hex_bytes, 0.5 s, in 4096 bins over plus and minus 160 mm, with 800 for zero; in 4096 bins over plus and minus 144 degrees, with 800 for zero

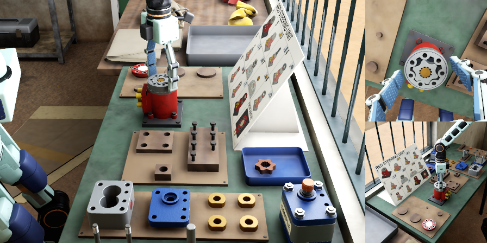R -70 586 1157, 0 100 0, 56 0 -83, 96. Base. Camera 1527, -1 53 85, 100 2 0

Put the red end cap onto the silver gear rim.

7FC7F16BC800800800460800800800
